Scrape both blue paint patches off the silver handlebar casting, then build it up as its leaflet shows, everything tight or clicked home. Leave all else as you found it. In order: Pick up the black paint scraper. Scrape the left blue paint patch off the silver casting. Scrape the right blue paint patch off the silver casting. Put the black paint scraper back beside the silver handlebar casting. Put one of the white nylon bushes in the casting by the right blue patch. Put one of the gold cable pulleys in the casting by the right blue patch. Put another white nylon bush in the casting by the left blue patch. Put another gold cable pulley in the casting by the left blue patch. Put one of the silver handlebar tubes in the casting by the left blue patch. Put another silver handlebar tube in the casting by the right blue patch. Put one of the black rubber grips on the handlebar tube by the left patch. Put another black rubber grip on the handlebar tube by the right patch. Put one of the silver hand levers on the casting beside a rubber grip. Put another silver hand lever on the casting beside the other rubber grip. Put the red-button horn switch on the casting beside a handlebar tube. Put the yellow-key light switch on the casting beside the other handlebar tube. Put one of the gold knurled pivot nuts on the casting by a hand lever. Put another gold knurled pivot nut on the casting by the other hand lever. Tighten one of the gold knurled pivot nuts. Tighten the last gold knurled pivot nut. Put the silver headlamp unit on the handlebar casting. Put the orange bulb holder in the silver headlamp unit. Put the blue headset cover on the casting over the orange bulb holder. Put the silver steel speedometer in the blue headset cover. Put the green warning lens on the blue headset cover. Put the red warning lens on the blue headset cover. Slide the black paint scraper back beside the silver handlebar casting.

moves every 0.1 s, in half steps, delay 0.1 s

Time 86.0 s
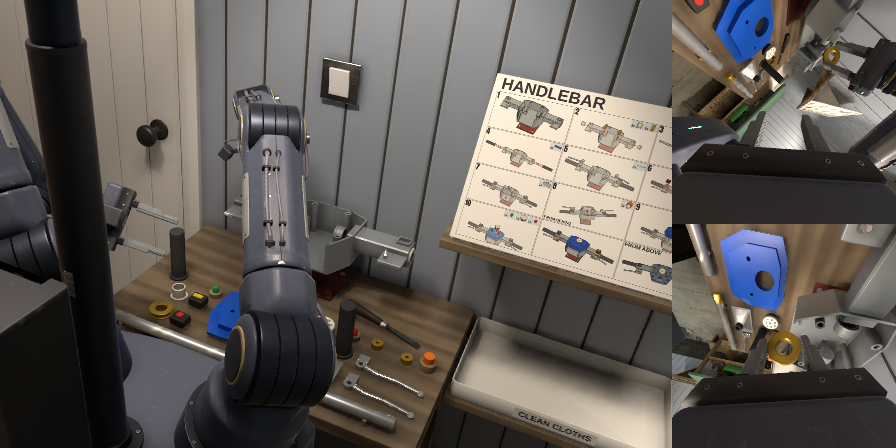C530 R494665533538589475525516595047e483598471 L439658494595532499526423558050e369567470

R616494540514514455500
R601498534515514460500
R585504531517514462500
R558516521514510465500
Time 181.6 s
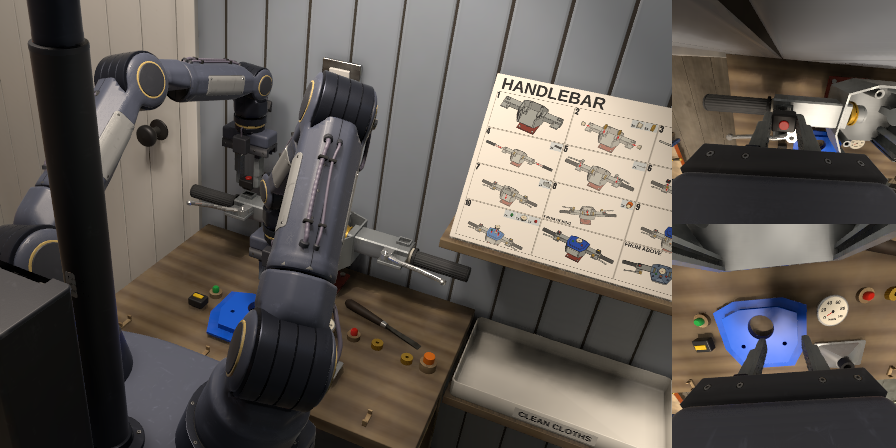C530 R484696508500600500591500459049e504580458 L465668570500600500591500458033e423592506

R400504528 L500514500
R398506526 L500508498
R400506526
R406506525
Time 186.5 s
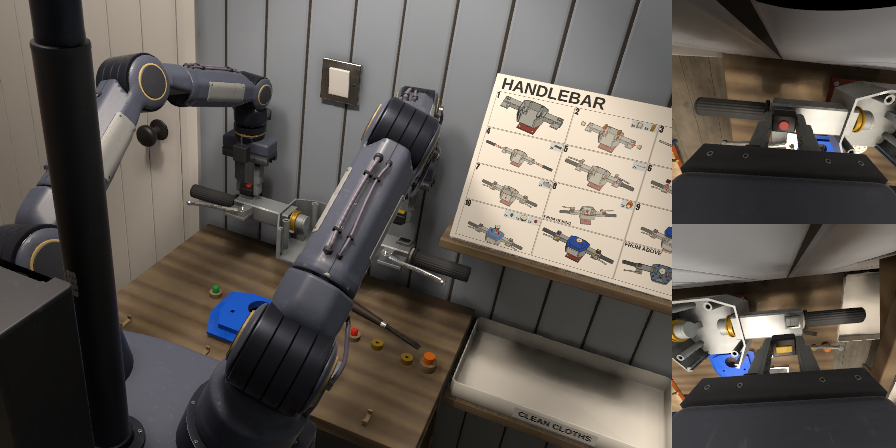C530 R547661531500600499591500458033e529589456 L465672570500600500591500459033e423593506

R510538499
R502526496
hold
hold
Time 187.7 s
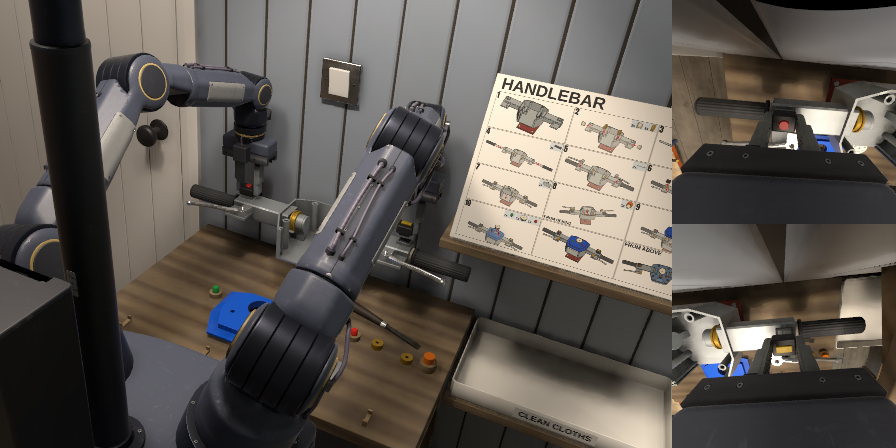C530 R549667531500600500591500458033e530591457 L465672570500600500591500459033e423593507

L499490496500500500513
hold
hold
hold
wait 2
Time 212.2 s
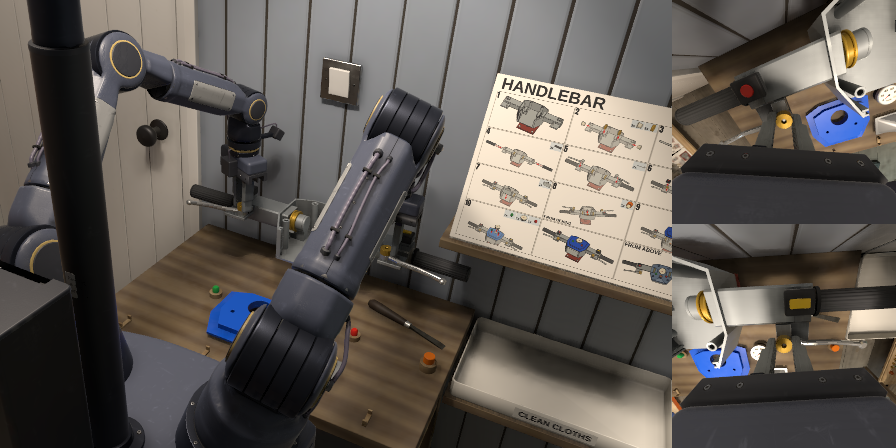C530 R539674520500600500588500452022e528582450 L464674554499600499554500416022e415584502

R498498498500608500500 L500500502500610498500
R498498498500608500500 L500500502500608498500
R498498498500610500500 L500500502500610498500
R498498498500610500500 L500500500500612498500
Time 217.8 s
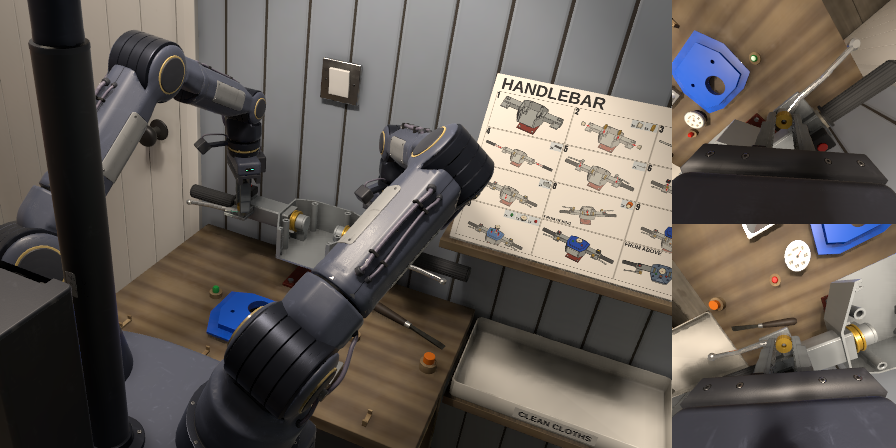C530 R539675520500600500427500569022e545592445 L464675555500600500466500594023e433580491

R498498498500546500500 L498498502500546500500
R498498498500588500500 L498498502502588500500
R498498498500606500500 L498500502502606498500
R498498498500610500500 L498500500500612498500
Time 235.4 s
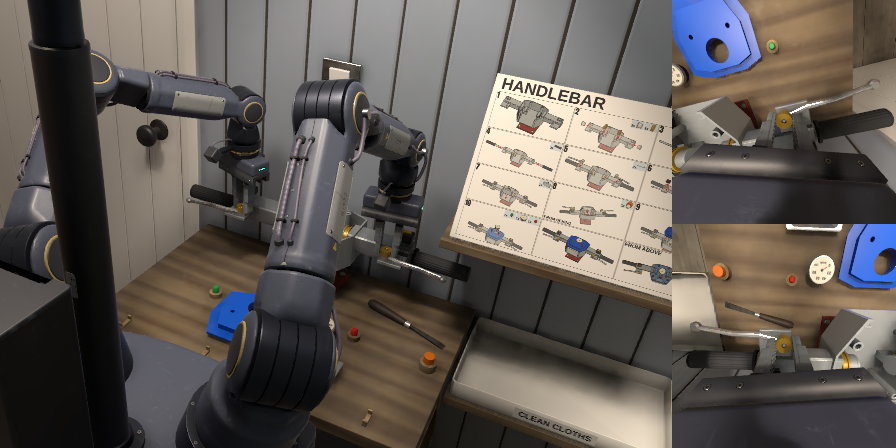C530 R539675520500600500405500530028e504582459 L464676555500600500428500569027e401596512

hold
R502496498 L500494496
R500476498502496500500 L500472496500498500500
R500456496502488498500 L503454494500490498500
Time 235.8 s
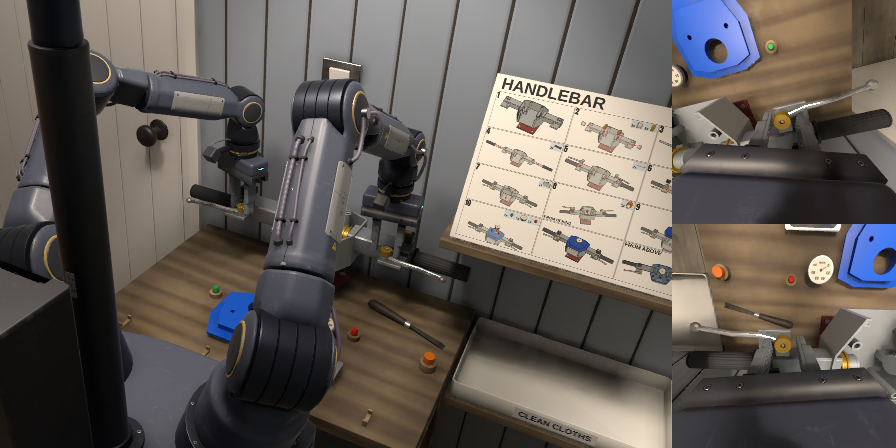C530 R539675521500600500405500530034e504581458 L463675555500600500427500569034e401595511

R499462494508466499500 L505462489501468494500
R499480492512444499500 L510480481499446492500
R498492486514436500500 L518490470495438491500
R498494482514436498500 L523492462495436489509
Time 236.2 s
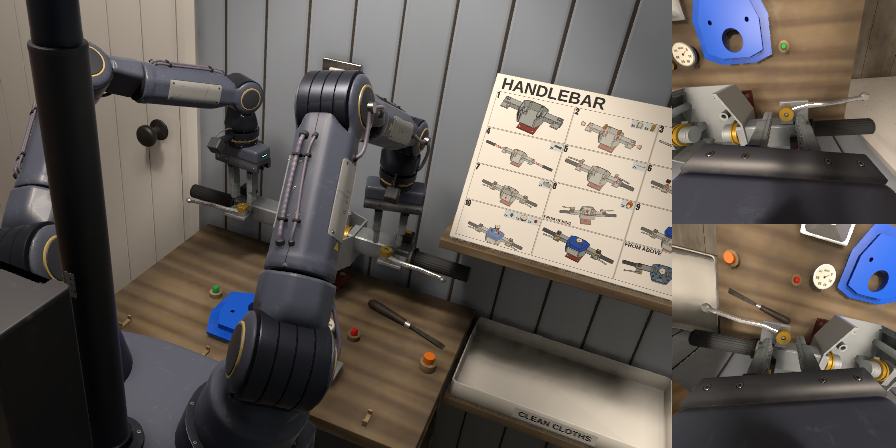C530 R539668520500600505400499506034e505576453 L465668553504600500414503550034e400591509

R497494477516434498500 L523492457495434489500e494478485
R495496475516434498540 L524492455495434489500e496478485
R495498471514434498540 L526494453493434489500
R494498469515436496540 L526494455493436489500
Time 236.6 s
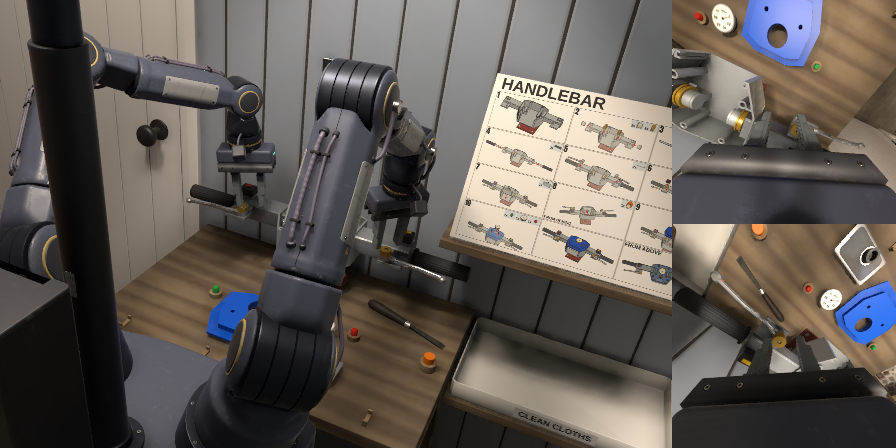C530 R538668515496599516410503457034e512570444 L470667544512599500401512503043e399586505

R492498467517436496540 L525492457493436489500
R492500465517434496540 L523492457491436489500
R492502467517434494536 L523492457491436489500
R490502467517434494500 L523494459492436487500
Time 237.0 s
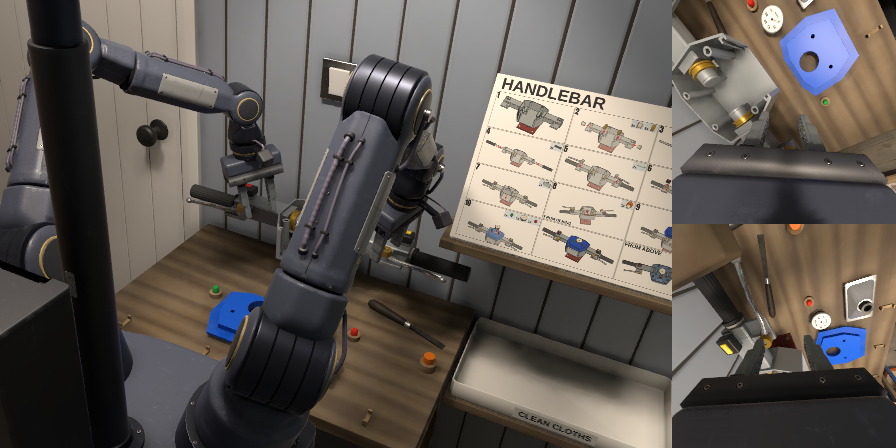C530 R537668508488596525446515417070e522566431 L476666534520598503416519449043e400578498

R490504467519436494500 L521494458490436487500
R490506467519436492500 L521494458490436487500
R488508466519436492500 L523494457490438485500
R488510468521436493500 L523494457488438484500
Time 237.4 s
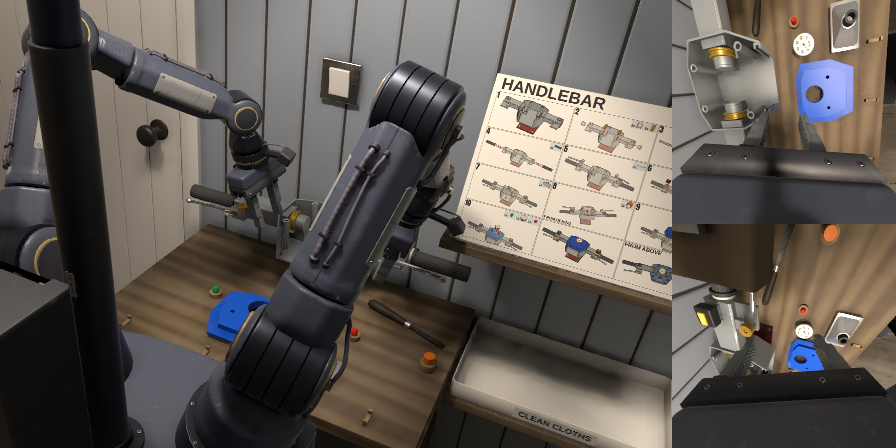C530 R535669502481593530487528405084e528566424 L481665526527596507447521418043e401573493

R488512470521436491500 L523494457486438484500
R488512470522436489500 L523494457486438482500
R486514470524438489500 L523496461486438480500
R486518470524438489500 L520498466484440480500
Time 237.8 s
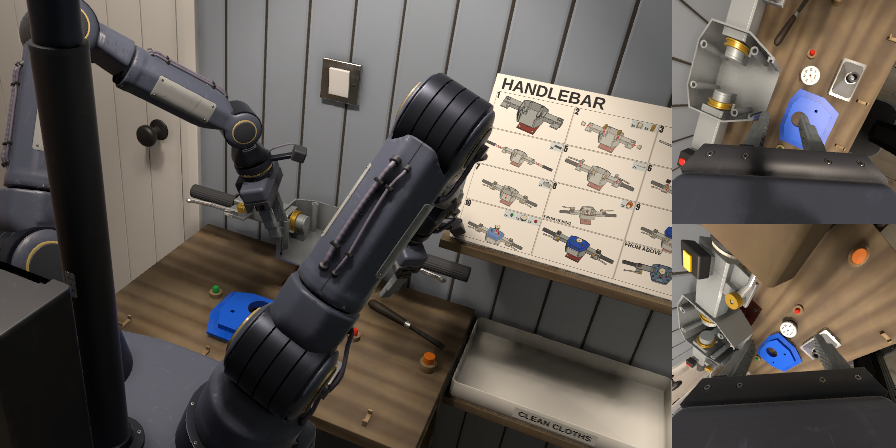C530 R532672495471590533539543419084e536568417 L487664516535593513499515401043e405566483

R486520470524438489500 L515500474484440480500
R484522470526438489500 L512502483484444480500
R484524470528438489500 L507502491490464487500
R483526472526440487500
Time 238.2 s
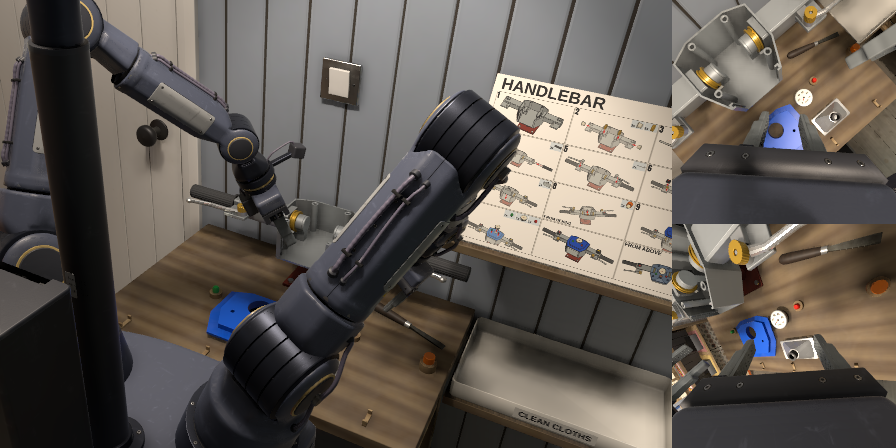C530 R529676489463586534571550450084e541570413 L490664511541589519538502408043e408564478

R483528472526438487500 L498500500500498498500
R481530472528440487500
R482532470530440488500
R482532470530440486500
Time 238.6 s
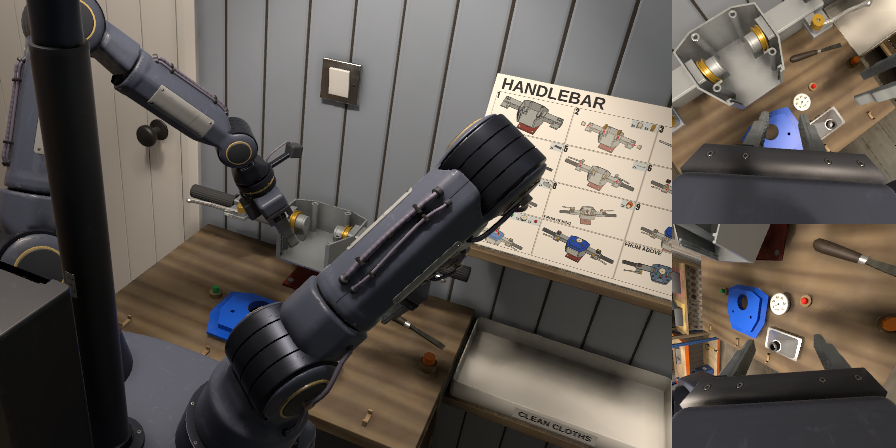C530 R526683483455583533588548498084e549576411 L491664511542588520543500410043e409563477

R481534472530442486500
R479536471530442488500
R481536475532442488500
R481536477532440486500
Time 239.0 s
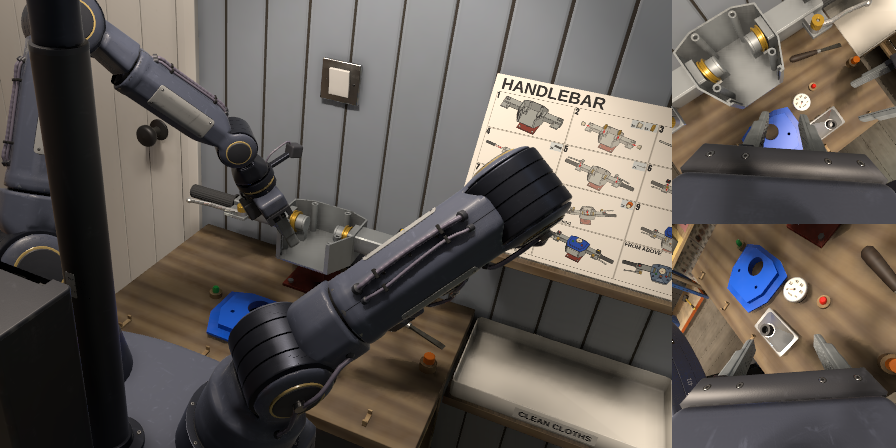C530 R522692476449580530579531552084e559586407 L491664511542588520543500410043e409563477

R482536482532444486500
R482538486532446486500
R483540494528454489500
R484538500519466492500
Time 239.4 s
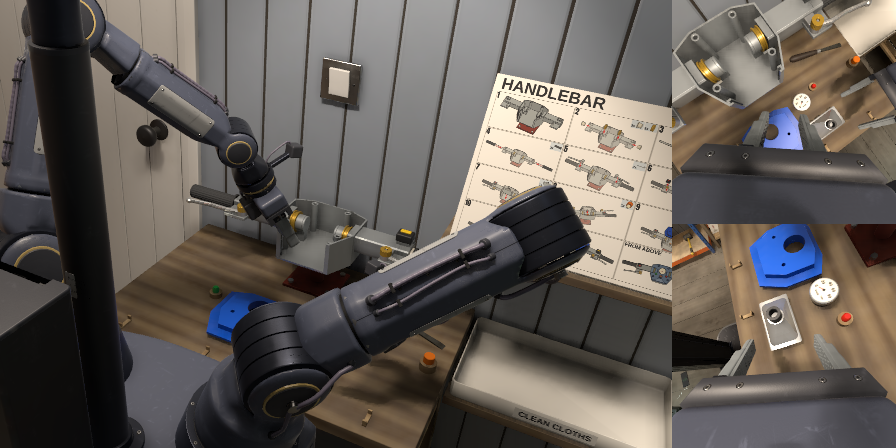C530 R518700473445579526551507585084e566597407 L491664511542588520543500410043e409563477

R490524501511482495500
hold
hold
hold
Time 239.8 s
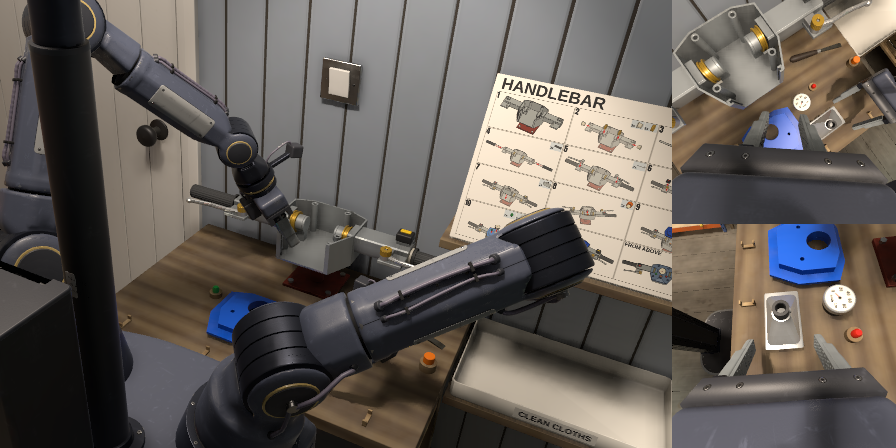C530 R516705473444579525541500591084e568601409 L491664511542588520543500410043e409563477

R492514501
R486532502
R485538504
R485534504
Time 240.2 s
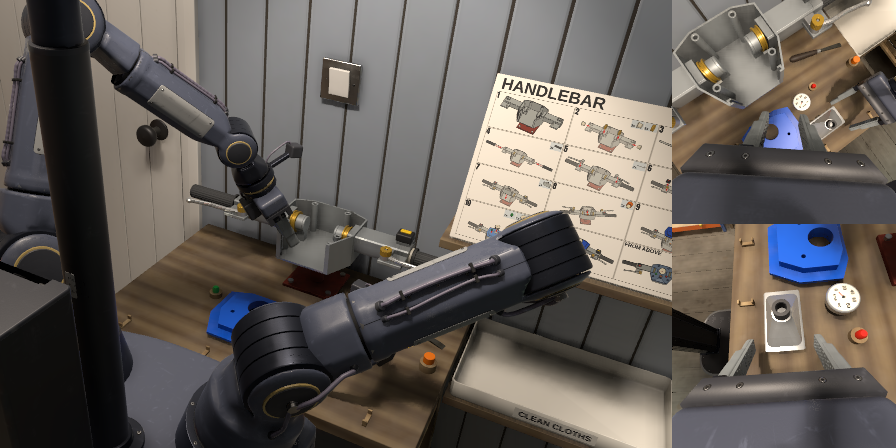C530 R515709473443579525541500591084e570605412 L491664511542588520543500410043e409563477

R490522503
R494510501500500498460
R496502500500500498460
R498500498500500500460
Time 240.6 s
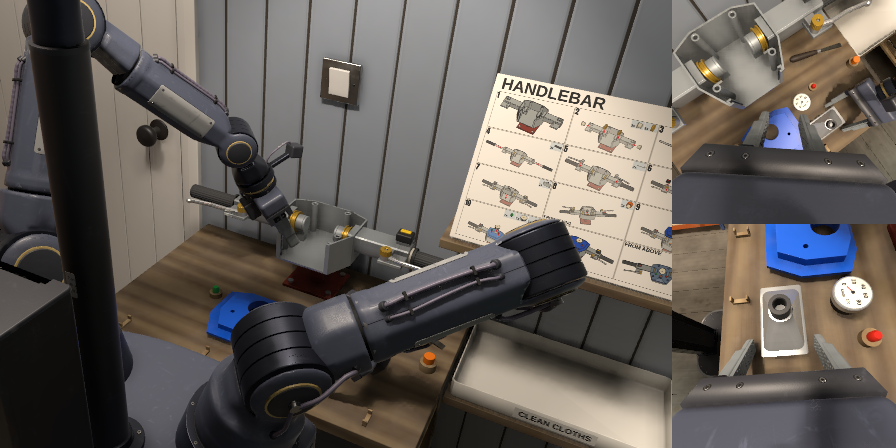C530 R513714474444579525541500591084e570608415 L491664511542588520543500410043e409563477

R500498498
R498498500500500500460
R498498500500500500490
R498494498500500500490
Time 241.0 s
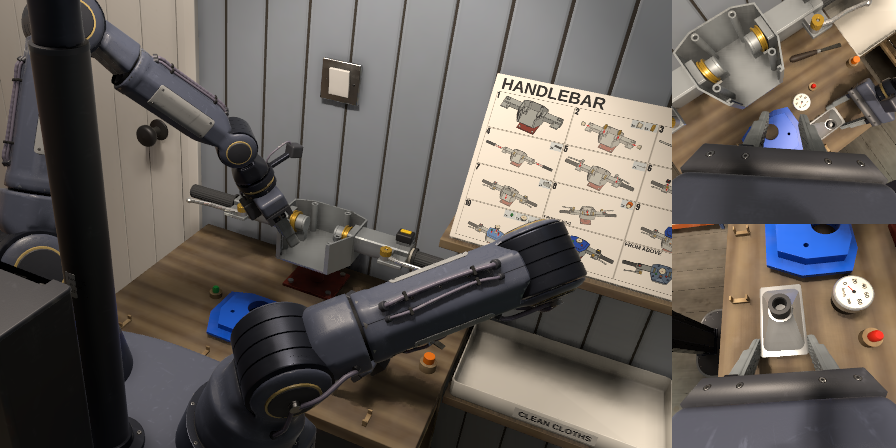C530 R513714474444579525541500591065e570608415 L491664511542588520543500410043e409563477

R498474498500500500490
R496454500498500502500
R492448503487506508500
R483452508474514517500
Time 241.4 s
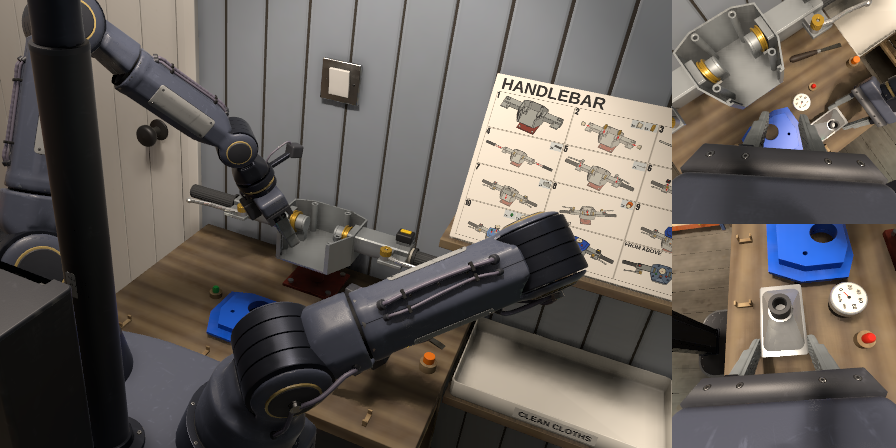C530 R513707474443579524542503591065e568601413 L491664511542588520543500410043e409563477

R471452521463520526500
R460448531456524533500
R455444535455526537500
R455440537457528539500
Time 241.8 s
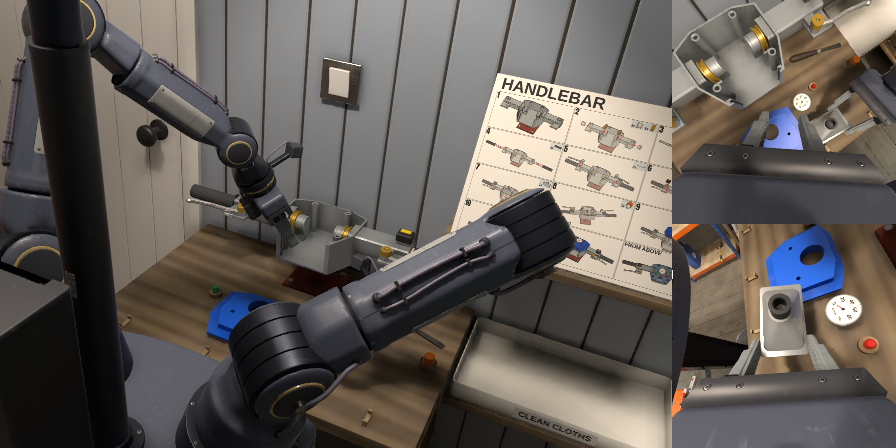C530 R508698478433573513551532580065e565599419 L491664511542588520543500410043e409563477

R457444539461528540500
R454444543461530542500
R454446547463532542500
R454446549465534542500
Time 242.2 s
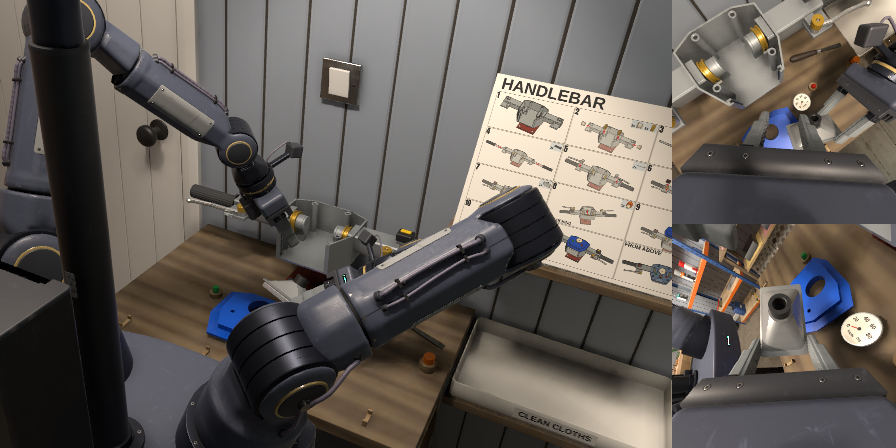C530 R497684489414550510548574547065e565604427 L491664511542588520543500410043e409563477

R454444549465534542500
R458446545467534538500
R477468525481520522500
R491490507
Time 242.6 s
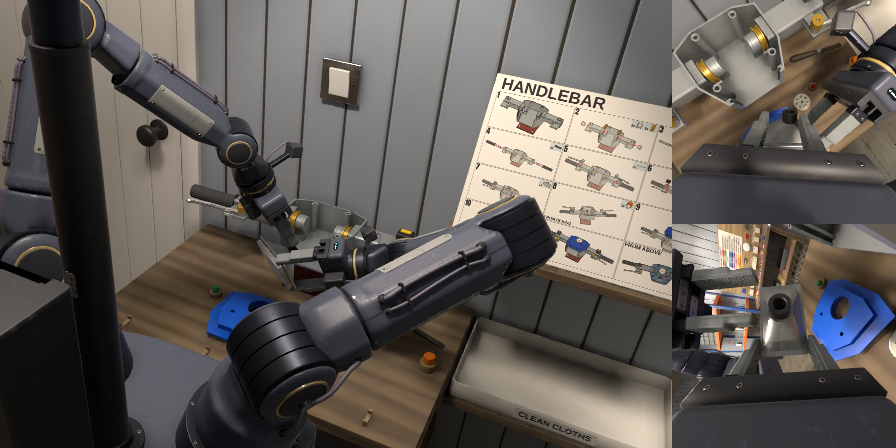C530 R488673499407528522532594515065e566608429 L491664511542588520543500410043e409563477

R498498500
R498498498502500500500
R498498498
L504510500
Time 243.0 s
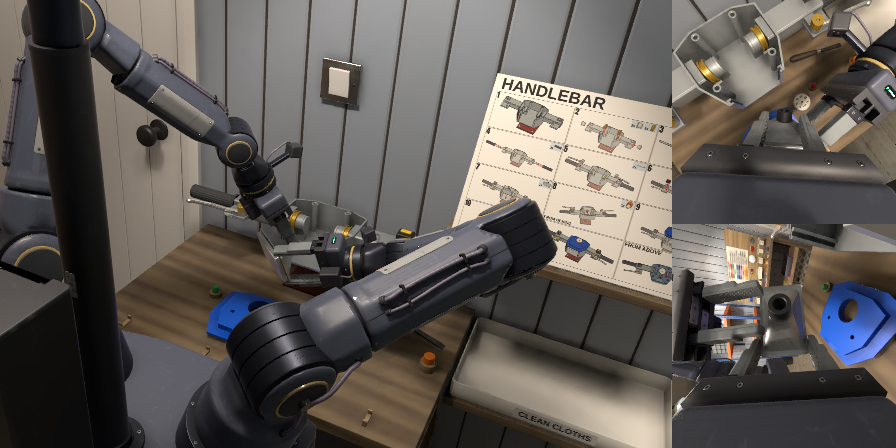C530 R487673499406527523531594515065e566608429 L491664511542588520543500410043e409563477

L510524503
L511530505500498498500
L511528505
L508518503
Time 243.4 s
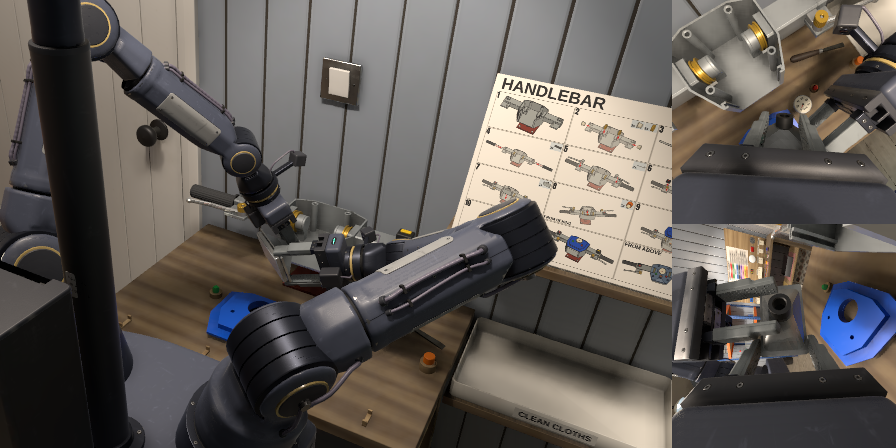C530 R488673499406527523531594515065e566609429 L493670512543588520544500410043e414565479

L504508500
hold
L498500498
L496500498500500500460
L496500498500500500460
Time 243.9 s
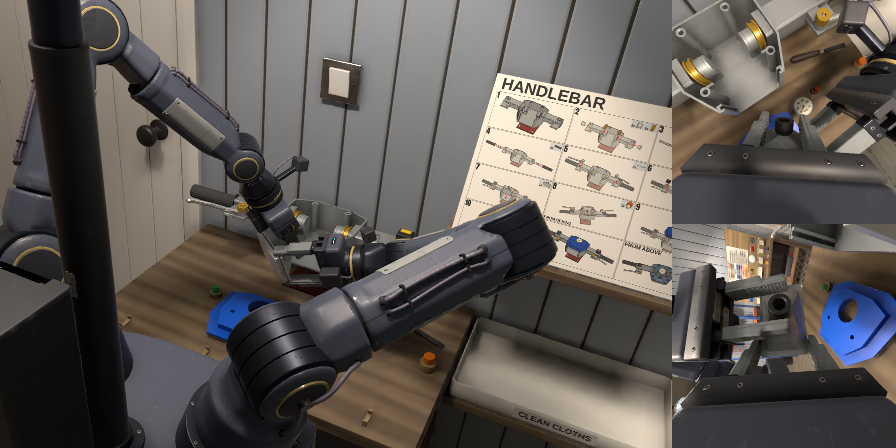C530 R488673499406527523531594515065e566608429 L494672513543588521544500410043e416566480

L498498500500500500460
L498498500500500500467
L498498500
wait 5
R498500498500500500519
hold
hold
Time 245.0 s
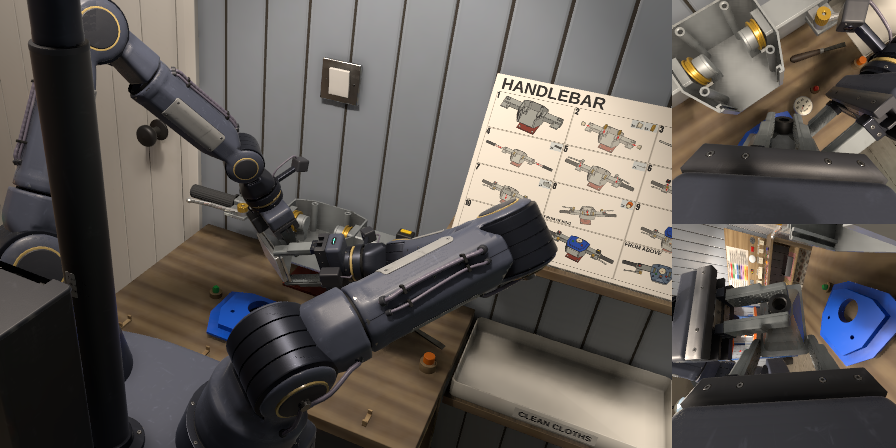C530 R487673499406527523531594515065e566609429 L494672513542588520544500410025e416566480

R498498498
hold
hold
R515494496
